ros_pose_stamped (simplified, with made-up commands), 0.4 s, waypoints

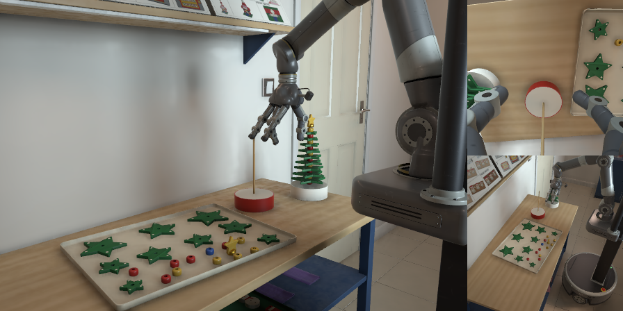R 533 -2 286, 0 0 -100, 0 100 0, 92, tips 0 -65 176, 30 125 157, 0 51 178, -30 125 157. Base. Camera -392 916 482, 78 -59 -20, -60 -80 -1
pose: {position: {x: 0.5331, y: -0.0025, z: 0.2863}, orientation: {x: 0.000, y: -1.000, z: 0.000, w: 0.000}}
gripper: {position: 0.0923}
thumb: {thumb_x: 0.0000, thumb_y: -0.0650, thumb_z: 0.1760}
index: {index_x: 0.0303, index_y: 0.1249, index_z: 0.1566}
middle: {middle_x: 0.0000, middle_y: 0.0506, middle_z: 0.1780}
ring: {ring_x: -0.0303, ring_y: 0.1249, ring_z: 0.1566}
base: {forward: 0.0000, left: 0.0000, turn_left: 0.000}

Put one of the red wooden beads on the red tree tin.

pose: {position: {x: 0.5329, y: -0.0025, z: 0.2864}, orientation: {x: 0.000, y: -1.000, z: 0.000, w: 0.000}}
gripper: {position: 0.0626}
thumb: {thumb_x: 0.0000, thumb_y: -0.0501, thumb_z: 0.1758}
index: {index_x: 0.0303, index_y: 0.1250, index_z: 0.1565}
middle: {middle_x: 0.0000, middle_y: 0.0355, middle_z: 0.1780}
ring: {ring_x: -0.0303, ring_y: 0.1250, ring_z: 0.1565}
base: {forward: -0.0492, left: 0.0000, turn_left: 0.000}
